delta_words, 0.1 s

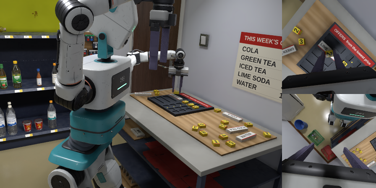R 68 160 840, 0 100 0, 31 0 95, 128. L 271 503 1645, 2 99 12, 99 0 -16, 35. Base. Camera 584, 2 31 95, 100 -5 0

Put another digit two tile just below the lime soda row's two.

R right 0 L right 4 down 2 near 63 ccw 21 close 10 B500500500
